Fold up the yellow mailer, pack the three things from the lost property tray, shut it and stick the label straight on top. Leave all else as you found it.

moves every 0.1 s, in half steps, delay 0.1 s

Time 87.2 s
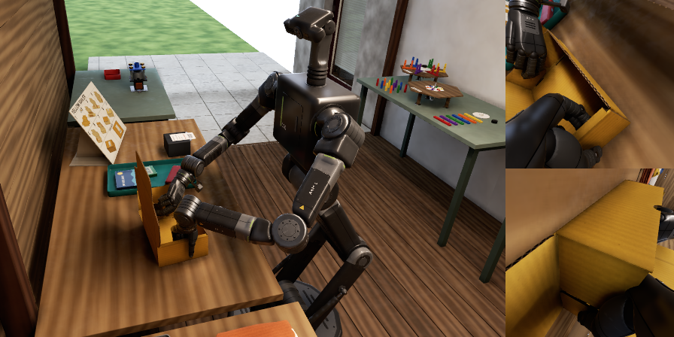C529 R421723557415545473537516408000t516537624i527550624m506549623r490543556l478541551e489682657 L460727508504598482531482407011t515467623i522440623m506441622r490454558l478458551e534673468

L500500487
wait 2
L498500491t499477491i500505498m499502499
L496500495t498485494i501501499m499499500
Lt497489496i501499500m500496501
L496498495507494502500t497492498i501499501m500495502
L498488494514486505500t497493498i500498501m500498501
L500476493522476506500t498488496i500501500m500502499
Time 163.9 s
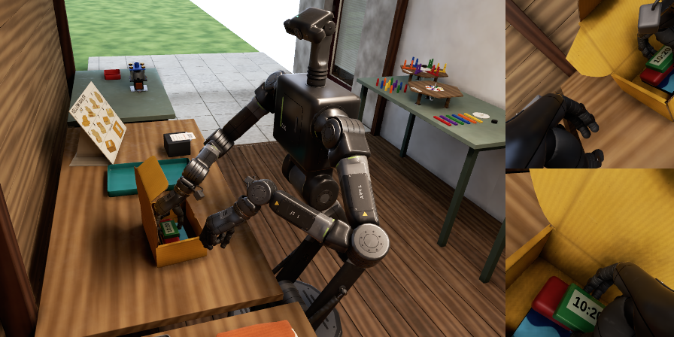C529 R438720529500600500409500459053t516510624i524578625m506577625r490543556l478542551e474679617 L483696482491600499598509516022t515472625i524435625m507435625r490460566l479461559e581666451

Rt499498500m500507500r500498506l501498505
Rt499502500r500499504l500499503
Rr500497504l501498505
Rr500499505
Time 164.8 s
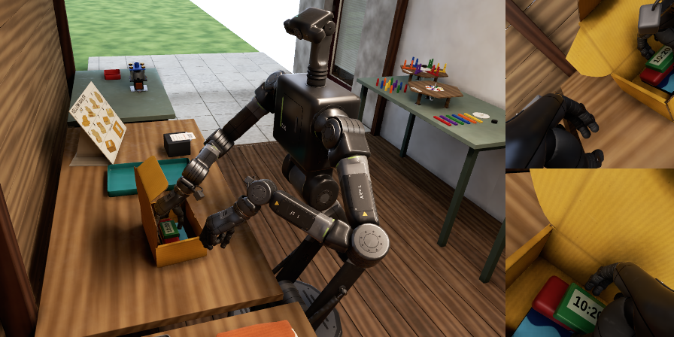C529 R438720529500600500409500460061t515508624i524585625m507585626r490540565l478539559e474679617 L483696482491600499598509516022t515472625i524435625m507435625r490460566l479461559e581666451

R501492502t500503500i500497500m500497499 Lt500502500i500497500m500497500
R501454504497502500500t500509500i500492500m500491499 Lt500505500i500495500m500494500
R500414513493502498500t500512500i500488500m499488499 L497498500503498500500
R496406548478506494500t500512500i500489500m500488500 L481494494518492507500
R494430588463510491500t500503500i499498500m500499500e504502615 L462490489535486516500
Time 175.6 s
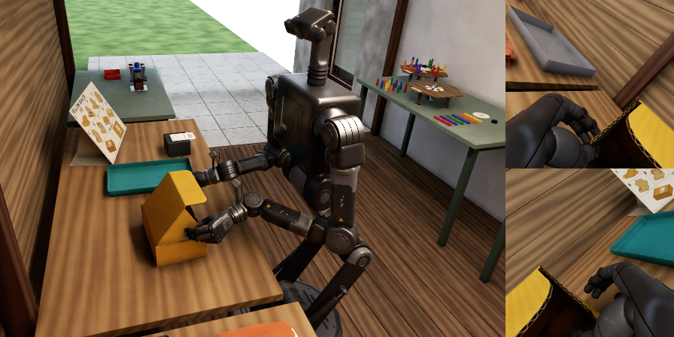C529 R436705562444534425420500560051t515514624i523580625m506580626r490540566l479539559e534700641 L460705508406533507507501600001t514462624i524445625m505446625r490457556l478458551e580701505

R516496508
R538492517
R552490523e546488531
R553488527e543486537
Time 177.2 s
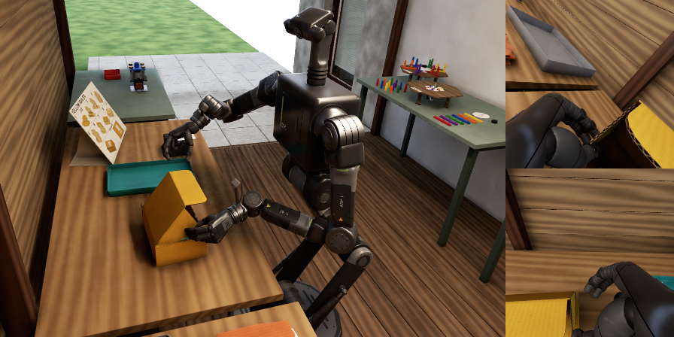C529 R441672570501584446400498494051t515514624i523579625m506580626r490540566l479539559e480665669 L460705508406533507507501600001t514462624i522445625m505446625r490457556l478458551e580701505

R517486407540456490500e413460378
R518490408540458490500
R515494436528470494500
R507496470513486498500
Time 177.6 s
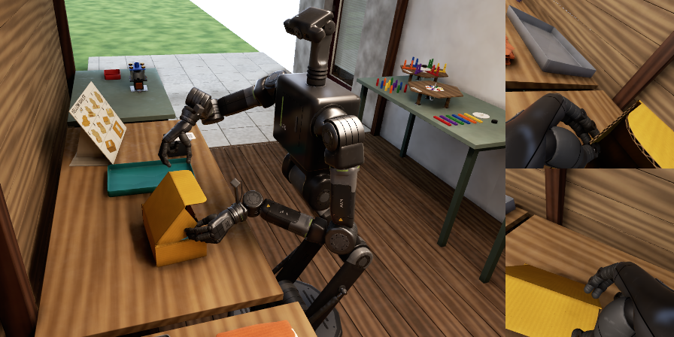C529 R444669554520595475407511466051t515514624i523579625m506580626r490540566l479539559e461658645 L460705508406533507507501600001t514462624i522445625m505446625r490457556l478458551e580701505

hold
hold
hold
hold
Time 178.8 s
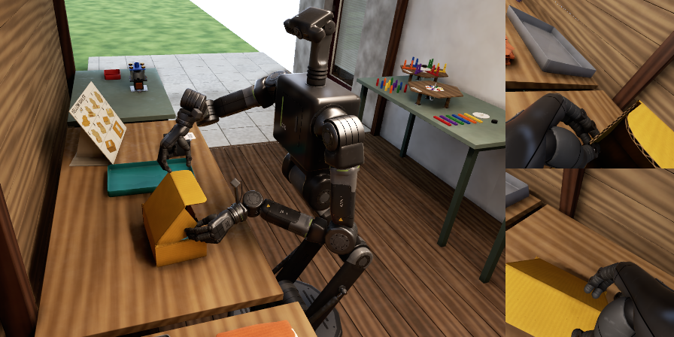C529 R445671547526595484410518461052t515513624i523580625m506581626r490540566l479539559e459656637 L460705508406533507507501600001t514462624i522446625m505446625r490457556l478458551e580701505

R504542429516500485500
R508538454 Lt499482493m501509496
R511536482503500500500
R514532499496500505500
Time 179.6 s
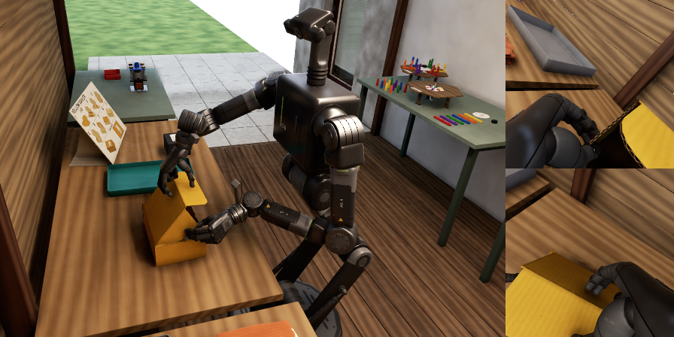C529 R448683536530595490411524463063t515507624i523585625m506587625r490540566l479539559e459661623 L460706508406534507508500600001t514462624i523446625m507446625r490457556l478458551e580701505

Li498511495m499508496
Rm500498500
Rt501501500 Lt499491497i499506498m500504498
Lt500499500i500500501m500500501
Rt501502500 Lt500501500i500499500m500499500
Rm500498500 Lt500501500i500498500m500498500
L497498500t500502499i500498499m500497499
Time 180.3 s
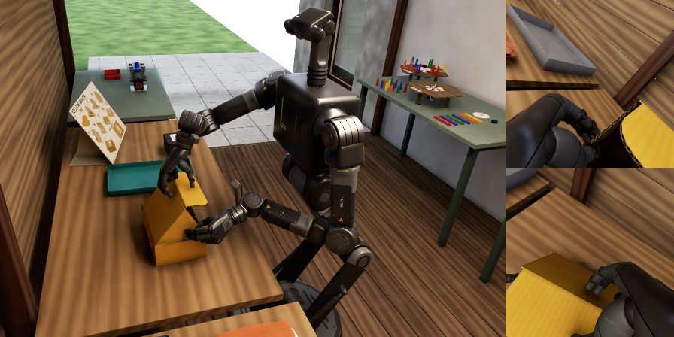C529 R448684536530595490411524463063t515508624i523585625m506587625r490540566l479539559e460661623 L460706508406534507508500600004t514464625i523444626m507446626r490457556l478458551e580701505

Lt500502500i500497500m500497500
Rt500501500 Lt501509500i500491500m500490500r500501504l500502502
Rm500498500 Li500488500m500490500l501503503
Li500492500r500502507l500501504
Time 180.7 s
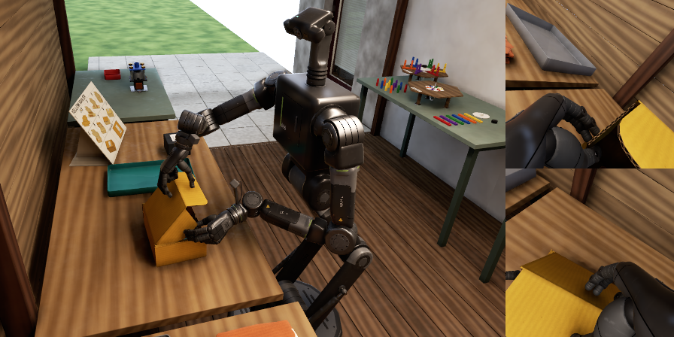C529 R448684536530595490411525463063t515508624i523585625m506586625r490540566l479539559e460661623 L460706508406534508508500600015t514469624i523439625m507439625r490458558l478459552e580701505

Rm500497500 Li500497500l500501503
Lr500500503l500500502
Lr500500502l500500502
Rt499501500 Lm499500500r500500502
Ll501500502
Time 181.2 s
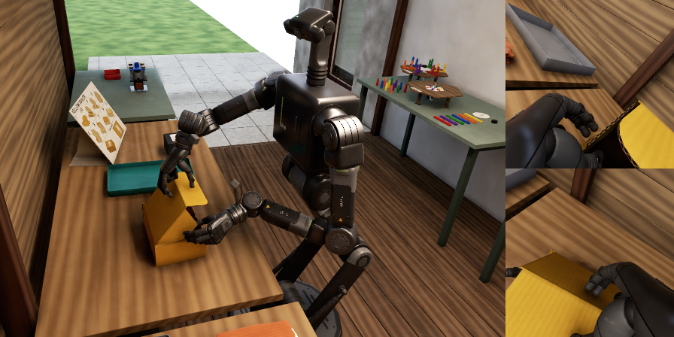C529 R448684536530595490411525463063t515508624i523585625m506586625r490540566l479539559e460661623 L460706508406534508508500600025t515473624i523433625m507433625r490459564l478460557e580701505

Lr500500502
L503496500r500501501l500500502
Ll500500502
hold
L500498500
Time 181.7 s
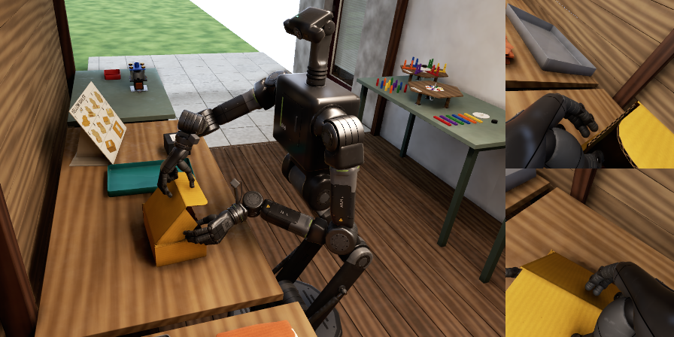C529 R448684536530595491411525463063t515508624i523585625m506586625r490540566l479539559e460661623 L460705508406534508508500600025t515473624i523433625m506433625r490460566l479461559e580701505

hold
L510496503500506500500
L528494507499518498500
L544494509499528496500
L548492511499532496500
L542490503491534492500e542464416
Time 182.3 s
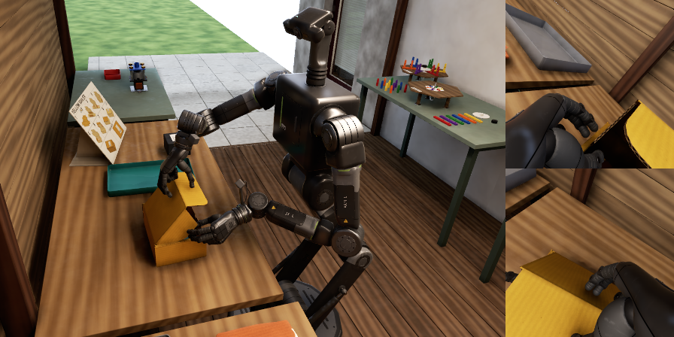C529 R448684536530595490411525462062t515508624i523585625m506586625r490540566l479539559e460661623 L464705509408536517518500598025t515473624i523433625m506433625r490460566l479461559e585699499

L529486485476536485500e520454394
Rt500501500 L518484471464536479500e502442380
Rt501500500 L513482468462538479500
L511484469460538477500
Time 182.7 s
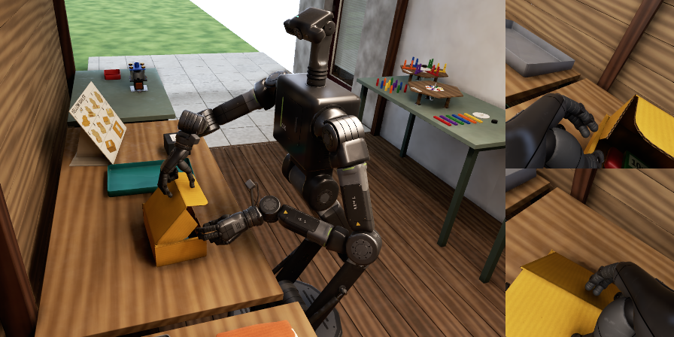C529 R449684536530595491411525463062t515508624i523585625m506586625r490540566l479539559e460661623 L471703508418547532542510590025t515473624i523433625m506433625r490460566l479461559e590690480

L513482470460538477500
Rm501498500 L511482472459538479500
L511482472459538479500
L508480471459538479500
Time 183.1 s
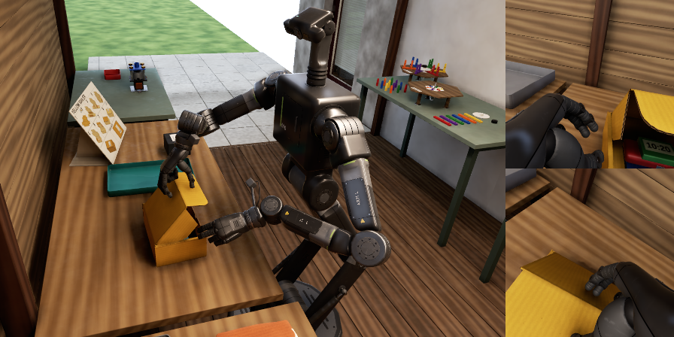C529 R449684535530595491411525463062t515508624i523585625m506585625r490540566l479539559e460661623 L474701501436568536565525571025t515473624i523433625m506433625r490460566l479461559e587675460

L507478470460538477500
L504476472460538477500
Rt499500500 L499476473460538477500
Rm499499500 L496474475459538479500
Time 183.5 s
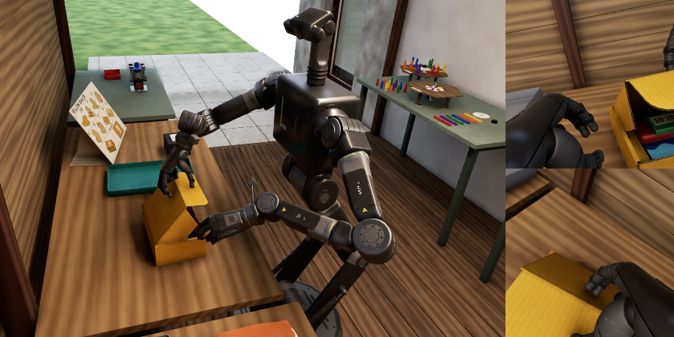C529 R448684535530595491411525463062t515508624i523585625m507585625r490540566l479539559e460661623 L476698495455585528585530544025t515473624i523433625m506433625r490460566l479461559e583658447

L492474476459538479500
L490474480460538477500
Rm500500501 L489474478460538477500
L491478484468532481500
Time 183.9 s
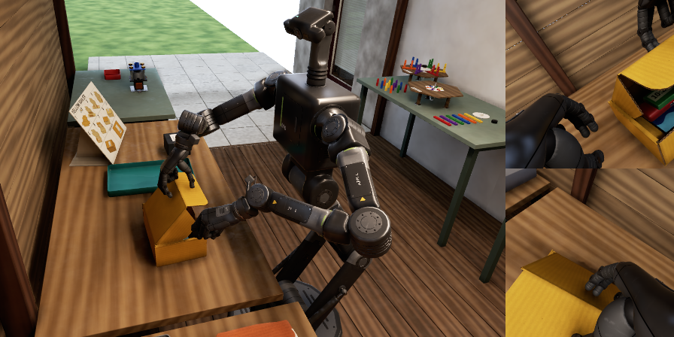C529 R449684535530595491411525462062t515508624i523585625m506585625r490540566l479539559e460661623 L475694489474596512596524513025t515473624i523433625m506433625r490460566l479461559e576647441

Rt501500500 L495488494483518490500
hold
Rm499500500 L502498503
hold
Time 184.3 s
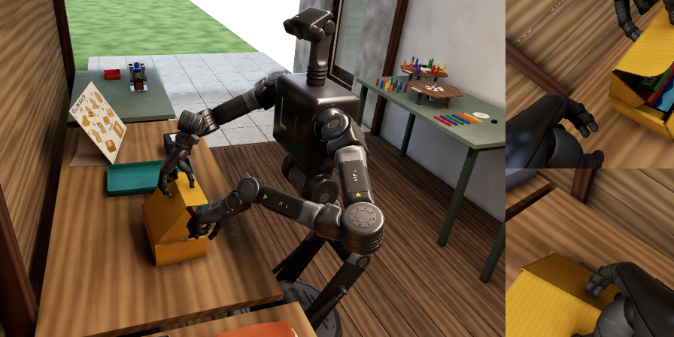C529 R448684535530595491411525462063t515508624i523585625m507585626r490540566l479539559e460661623 L474691486483599501598517496025t515473624i523433625m506433625r490460566l479461559e572644440

hold
Rm500499499
L501498504
L499498506
hold
Rt499500500
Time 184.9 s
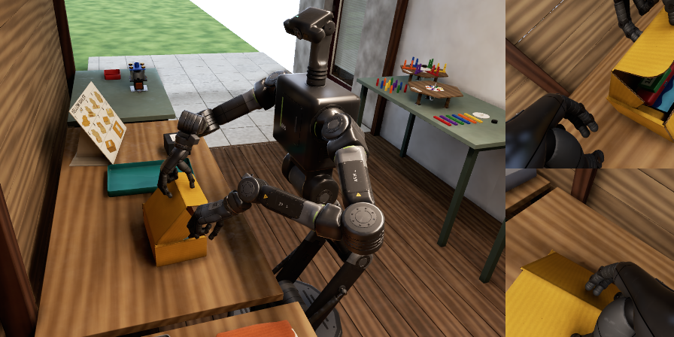C529 R448684535530595491411525462063t515508624i523585625m506586625r490540566l479539559e460661623 L474691486483598502598517496025t515473624i523433625m506433625r490460566l479461559e572645440

hold
hold
R506504505494500512500t500506500i500494500
R509512506490500523500t500511500i500489500m500500501
R513516508486502531500t500508500i500496500m500497500r500500499 L502496503
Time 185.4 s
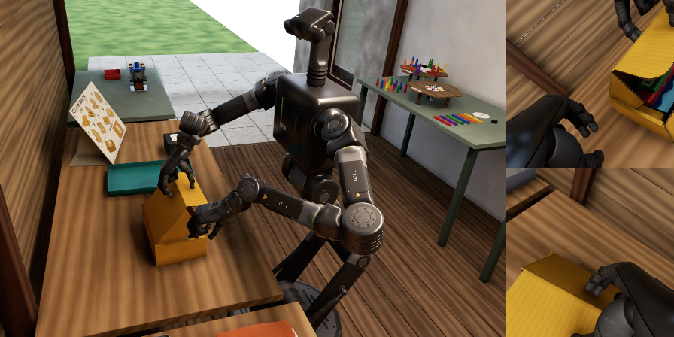C529 R449684535526596489410520462060t515509624i523583625m506585625r490540566l479539559e460661624 L474691486483598502598517496025t515473624i523433625m506433625r490460566l479461559e572645440

R513518508486502531500m500496500r500500498l500500498
R515518506486502531500t500507499i500498500m500493499r500500497
R512518506486500531500l501500497e516520531
R511520504485500534500r500501498e517520530
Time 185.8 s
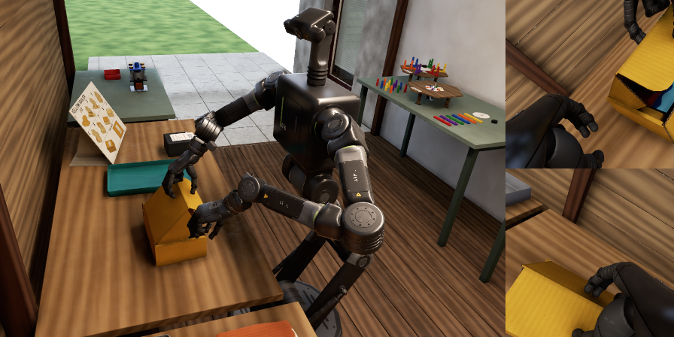C529 R450688536505598480407497462051t515514624i523579625m506583625r490540564l478539558e463666630 L474691486483598502598517496025t515473624i523433625m506433625r490460566l479461559e572645440

R509522506485500534500t501506500i500497500m500495500r500501498
R509522506486500531500t501506500i500497500m500495500
R508522504486500531500t501507500i500497500
R506522505485500534500i500497500
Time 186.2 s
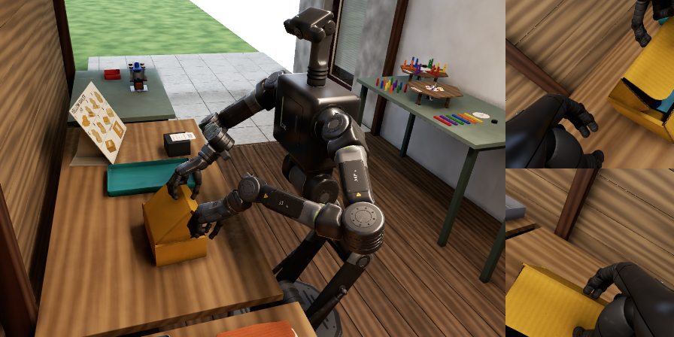C529 R451691536484594471411473463045t515517624i524576625m506579625r490541562l479539556e467670635 L474691487483598501598517496025t515473624i523433625m506433625r490460566l479461559e572645440

R505522504485500534500i500497500
R502520503485502534500t501506499i500496499m500497499e526524521
R500518503484502532500
R498516501487500532500
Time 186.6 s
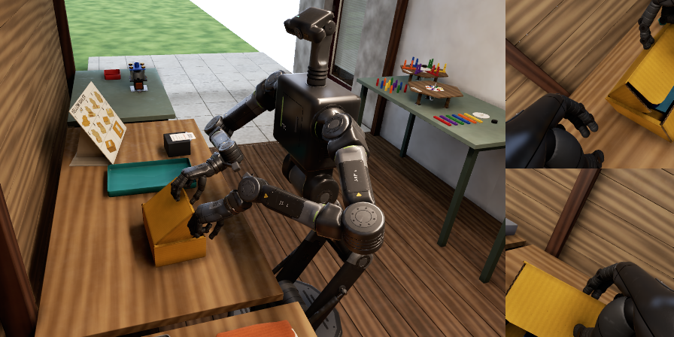C529 R452694536463585463419451467040t515520624i524574625m506577625r490541562l479539556e472675639 L474691487483598501598517496025t515473624i523433625m506433625r490460566l479461559e572645440

R498516501487500532500m500498500
R497516502485500534500l500501499
R497516502486500531500t500501500r500500499
R496512501490500520500
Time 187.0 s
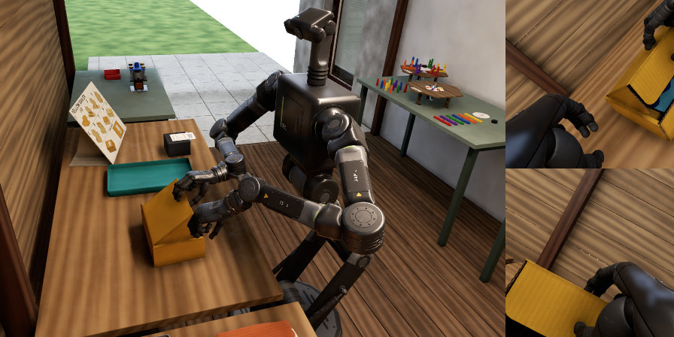C529 R451696536446571455433432472037t516522623i524574625m506575625r490541562l479540556e477679642 L474691486483598501598517496025t515473624i523433625m506433625r490460566l479461559e572645440

R497506500m500499500
Rr500501499l500500499
Rt500503500i499496500m500497500r500501498
Rl500500499
R496510501498500507500r500501498l500501499e499500496
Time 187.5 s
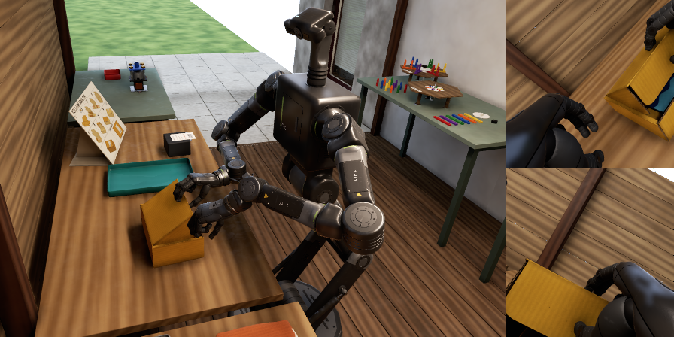C529 R451697536442567453437427474037t515522623i524574625m506575625r490541560l478540555e479681643 L474691487483598501598517496025t515473624i523433625m506433625r490460566l479461559e572645440

R496524498493502518500t500502500i500498500l500501499
R499536498489502526500t499501500m500499500
R504542502488502527500t499500500i500499500m500501500r500499501l501499501
R506532505494500515500t499499501i500499500r500499502
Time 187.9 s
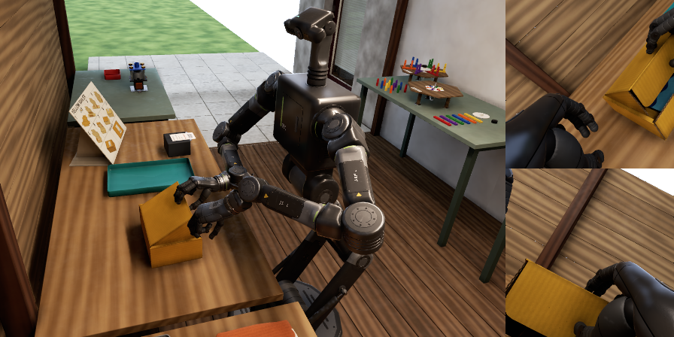C529 R451700535435559451444420477036t515522624i523573625m506574625r490542559l478541553e481683642 L474691487483598501598517496025t515473624i523433625m506433625r490460566l479461559e572645440

R504514505504500495500i501500500r500499503l501499502
R500498503510500477500t499499500l500499502
R498492501513500470500t500499500r500499502l500500502
R498492501513500468500i499499500r500499502l500500502e483486500
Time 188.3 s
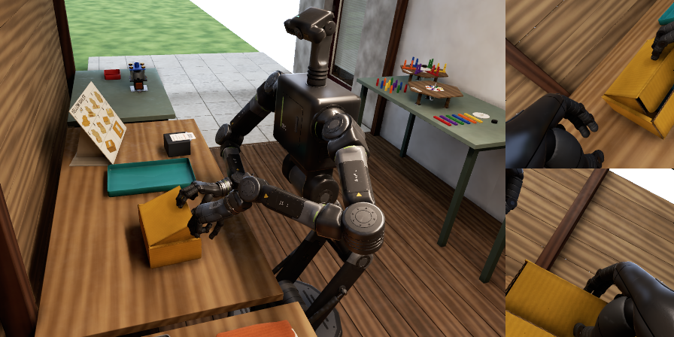C529 R453704536436559452444420477039t515520624i524574625m506575625r490541561l479540555e483684642 L474691487483598501598517496025t515473624i523433625m506433625r490460566l479461559e572645440

R500492503513500468500e478484497
R500492503513500468500t500503500
R501492502514500469500t500504500i500498500m500497500
R501492502514500469500t500499500i501500500m500498500r500500502l500500502
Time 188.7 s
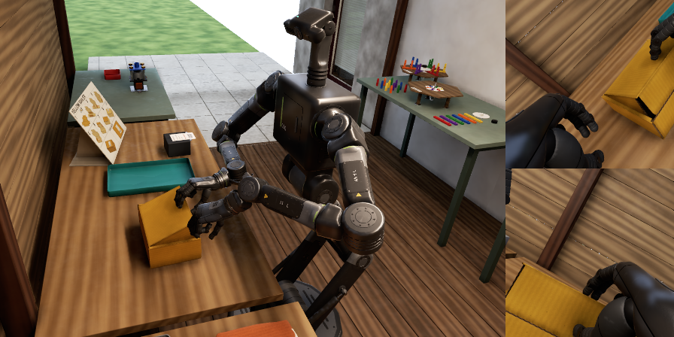C529 R453702536451576457428437471041t515519624i523574625m506576625r490540563l479540557e479681642 L474691486483598502598517496025t515473624i523433625m506433625r490460566l479461559e572645440

R502494503513500468500t500498500
R502496503515500466500t500498500m500497500r500500502
R502500503516500465500l500499501e475478484
R501502502515500464500i499500500m500495499
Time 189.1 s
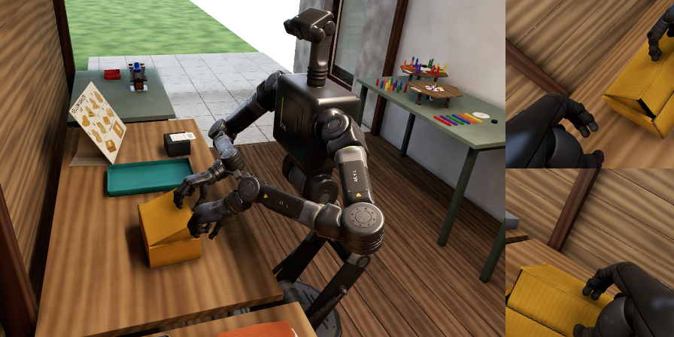C529 R454702537469588465416457466042t515519624i524574626m507578626r490540565l478540559e476679640 L474691486483598501598517496025t515473624i523433625m506433625r490460566l479461559e572645440

R501502502513500465500m500494499
R505510504513500470500
R509524506509500478500m499494499
R509536506
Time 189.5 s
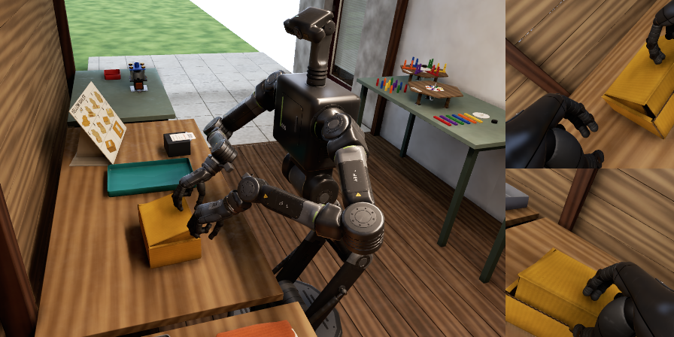C529 R455703537490596474409480463041t515519624i523574625m507576626r490540566l478539560e472675637 L474691486483598502598517496025t515473624i523433625m506433625r490460566l479461559e572645440

R506534505501500494500
R504526505m500497499
R502522503 L500498503
R502520503
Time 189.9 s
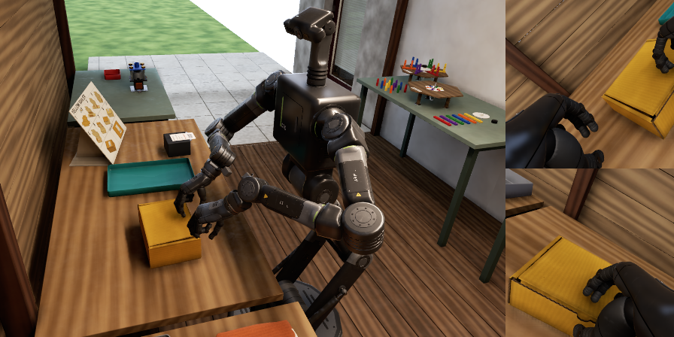C529 R457709538495597476408486463039t515519624i523574625m506573625r490540566l478539560e473677637 L474691486483598502598517496025t515473624i523433625m506433625r490460566l479461559e572645440

R502518503m500499500e501502502
R501512502m500500501
R502512503m500501501
Rm500501502
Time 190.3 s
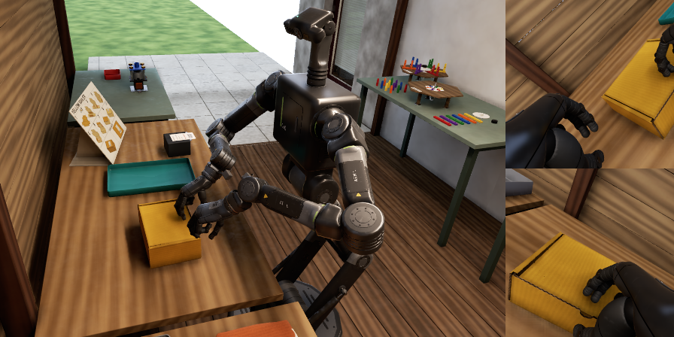C529 R457711538494597475408485463039t515519624i523574625m506572624r490540566l478539560e474677638 L474691487483598502598517496025t515473624i523433625m506433625r490460566l479461559e572645440

Rm500502502
hold
R501506504502500499500m500502503
R500480510500498503500m500503503
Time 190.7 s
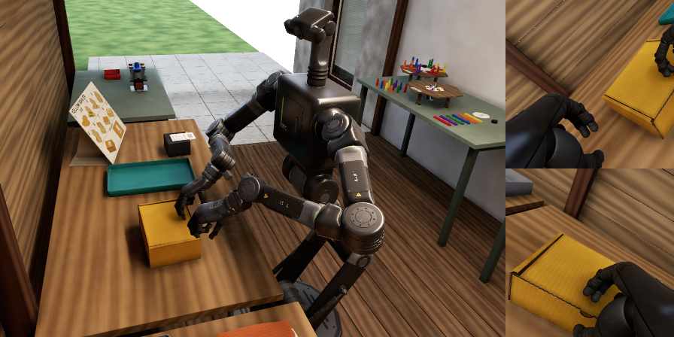C529 R457711538494597475408485463039t515519624i523574625m506572624r490540566l478539560e474677638 L474691487483598501598517496025t515473624i523433625m506433625r490460566l479461559e572645440

R496454521497498510500
R487448545489496526500
R484464572485496539500m500500499e518480594
R485486586482494546500e535480616
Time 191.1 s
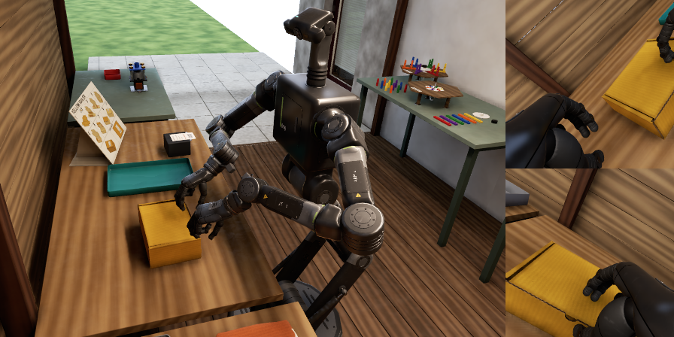C529 R455704543483594472411473462040t515519624i523574625m506575626r490540566l478539560e474676643 L474691486483598502598517496025t515473624i523433625m506433625r490460566l479461559e572645440

R485492589480494550500e545476616
R483498590480492550500
R482498589480492550500
R481500587483494550500
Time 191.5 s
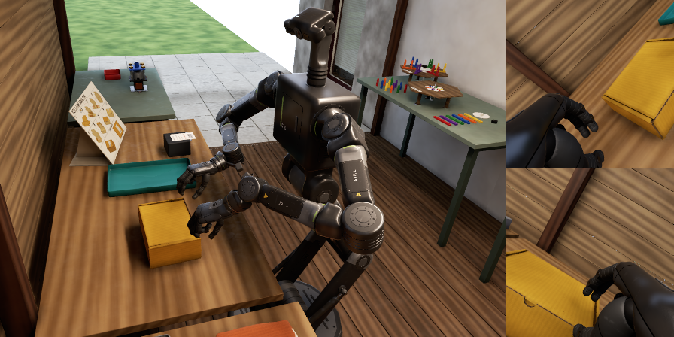C529 R451702560455580459428441464040t515519624i523574625m506575625r490540566l478539560e482671665 L474691487483598501598517496025t515473624i523433625m506433625r490460566l479461559e572645440

R481500587483494550500e543464570
R481502587483492550500e532462556
R482502582482492546500e521468542
R488502554489494531500
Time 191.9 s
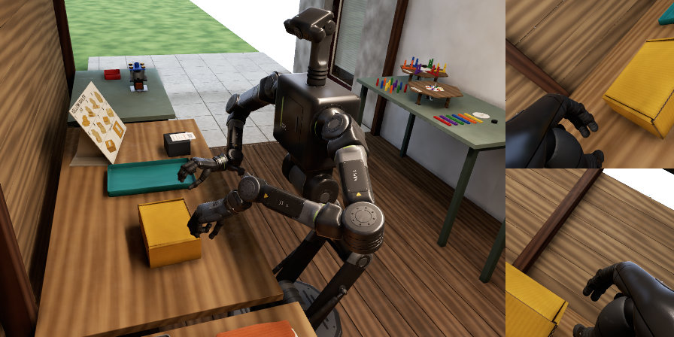C529 R447702577434556449454417469040t515519624i523574625m506575625r490540566l478539560e491664680 L474691487483598501598517496025t515473624i523433625m506433625r490460566l479461559e572645440

hold
hold
hold
hold
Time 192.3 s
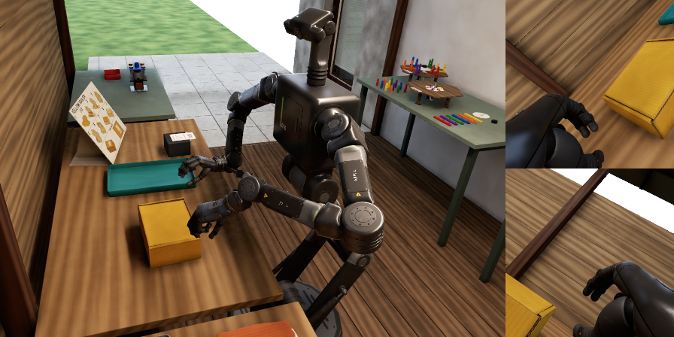C529 R446702582430547446463412471040t515519624i523574625m506575625r490540566l478539560e493662683 L474691487483598501598517496025t515473624i523433625m506433625r490460566l479461559e572645440

B499497499
B496490494
B493479487
L500496507497500500500 B489468480
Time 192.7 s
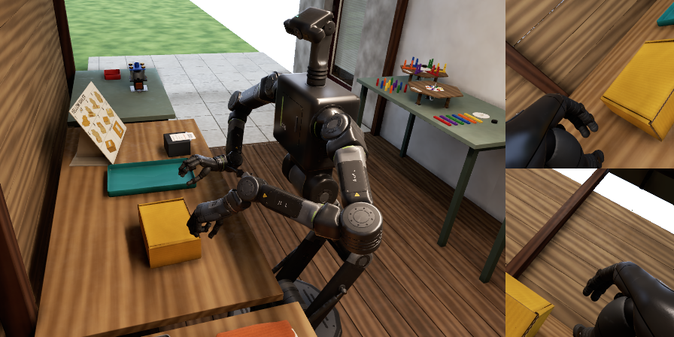C529 R446701585429547447462412471040t515519624i523574625m506575625r490540566l478539560e493662685 L473691489483598502598517495025t515473624i523433625m506433625r490460566l479461559e571645442

B484457474
B481449469
B479443466
B477439463
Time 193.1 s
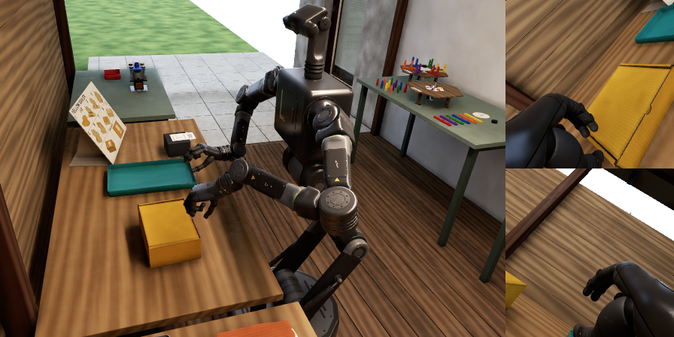C529 R447702614425547453460412475040t515519624i523574625m506575625r490540566l478539560e502661706 L467691516483599502598517487025t515473624i523433625m506433625r490460566l479461559e561645458

B476438463
B476437462
R503498500498500501500 L501498502 B478441464
B479446466
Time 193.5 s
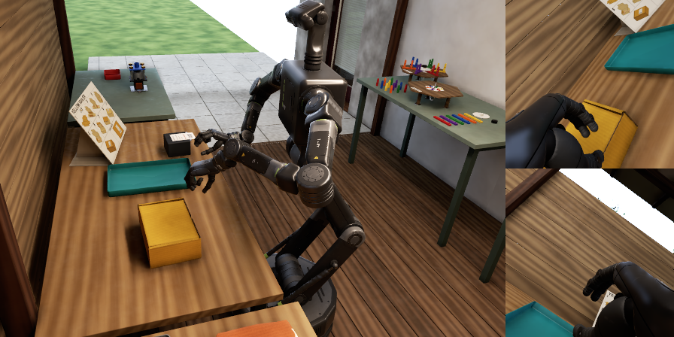C529 R453702653421547461458412479040t515519624i523574625m506575625r490540566l478539560e517662739 L462691554483599504596517477025t515473624i523433625m506433625r490460566l479461559e550645486

R499498496 B482451470
B485460476
B489470482
B493481488
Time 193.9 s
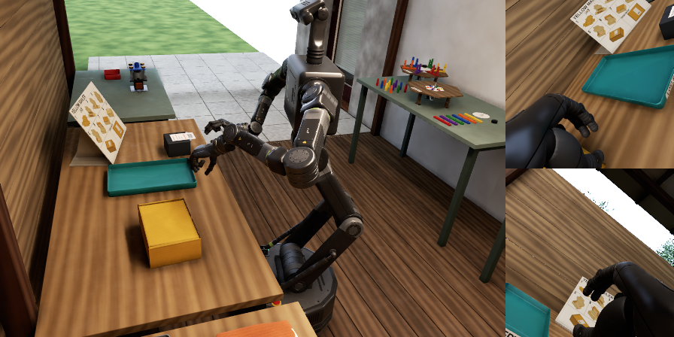C529 R460701682418547467457411483040t515519624i523574625m506575625r490540566l478539560e532662763 L461691583484599505593517469025t515473624i523433625m506433625r490460566l479461559e542645509

hold
hold
hold
Rt500499500i500502500m500499500 B500499499
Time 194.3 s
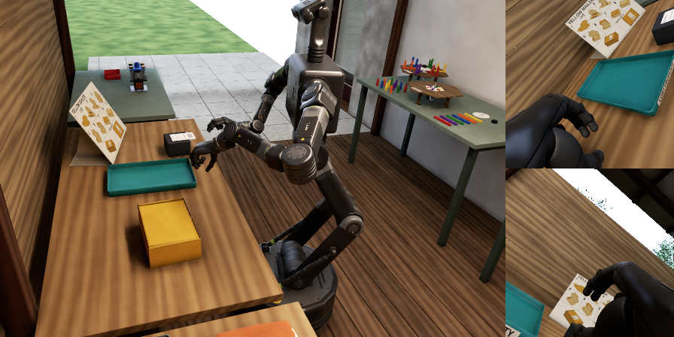C529 R461701686417547469456412484040t515519624i523574625m506575625r490540566l478539560e536662769 L461691586484599505593517468025t515473624i523433625m506433625r490460566l479461559e541645514

Rt500492501i499509501m499490495
Rt500482501i496519501m498477480
Rt500474500i494526499m499471460
Ri495522497m501479456
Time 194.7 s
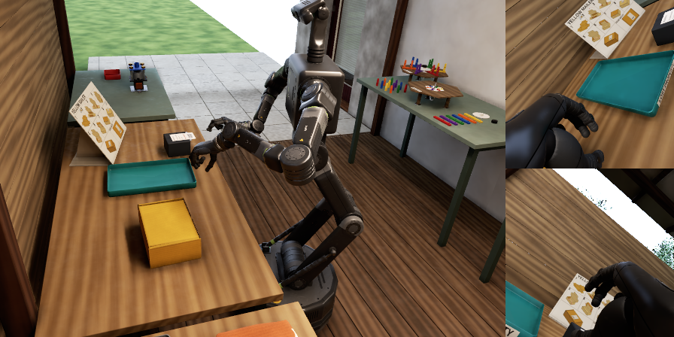C529 R461701687417547469456412484050t515508626i521588627m504558613r490540566l478539560e536662769 L461691587484599505593517467025t515473624i523433625m506433625r490460566l479461559e540645514

Rt500484497i495513497m501492471
hold
Rm500500496
hold
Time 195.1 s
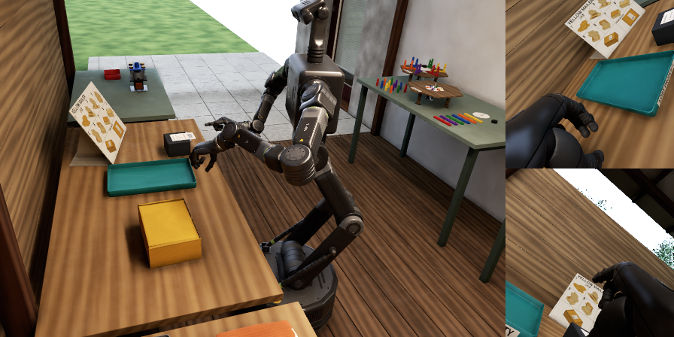C529 R461701686417547469456412484071t515488623i515606624m506544577r490540566l478539560e536662769 L461691587484598506593517467025t515473624i523433625m506433625r490460566l479461559e540645514

R489506518t500510501i500495501
R467522553t500516502i500489502
R449534581t500516501i500489501
R443538593t500512500i500487500
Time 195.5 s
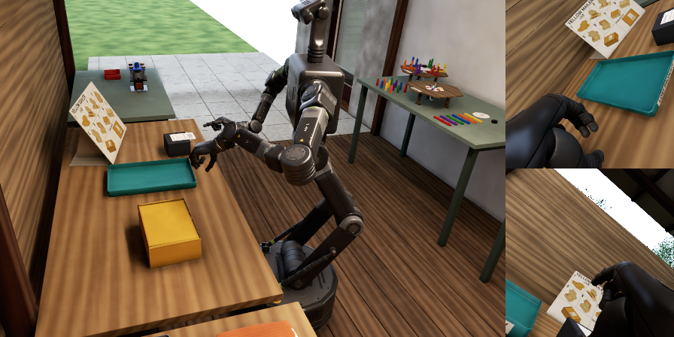C529 R458704693417547469456412484057t515499625i515598625m506544575r490540566l478539560e536661770 L461691587484598506593517467025t515473624i523433625m506433625r490460566l479461559e540645514

R442536592500498500500t500511500i500488500
R442536592502498499500t500513500i500488500
R457530573t500513500i500487500
R477516540t500511500i500488500
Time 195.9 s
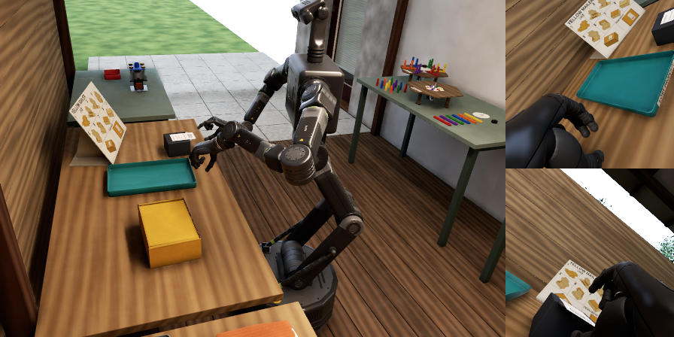C529 R447712711418547468456412483035t515514625i515583625m506544575r490540566l478539560e535657771 L461691587484599506593517467025t515473624i523433625m506433625r490460566l479461559e540645514

Rt500509500i500488500
Rt500508500i500489500
Rt500500499i500497500
Rt501508498i501491498m500500498r500500499l501501498
